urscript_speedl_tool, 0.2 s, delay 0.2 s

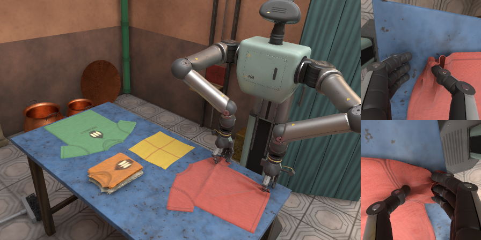R 265 894 1217, -2 100 -3, 80 3 60, 41, tips 0 -29 145, 23 27 147, 0 30 146, -23 27 147. L 459 896 1026, -2 100 -2, -57 -3 -82, 38, tips 0 29 146, 23 -24 147, 0 -27 147, -23 -28 147. Base. Camera 1716, 3 48 87, 100 -6 0

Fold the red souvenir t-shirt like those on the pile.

speedl(in_tool([-0.002, 0.013, 0.000, 0.00, 0.00, 0.00]), a=5) # right
rq_move(160) # right
set_thumb([0.000, 0.006, 0.000]) # right
set_index([0.000, 0.000, 0.000]) # right
set_middle([0.000, 0.000, 0.000]) # right
set_ring([0.000, 0.006, -0.001]) # right
speedl(in_tool([0.003, -0.014, -0.001, 0.00, 0.00, 0.00]), a=5) # left
rq_move(157) # left
set_thumb([0.000, 0.000, 0.000]) # left
set_index([0.000, 0.000, 0.000]) # left
set_middle([0.000, 0.000, 0.000]) # left
set_ring([0.000, 0.000, 0.000]) # left
set_base([0.000, 0.000, 0.00])
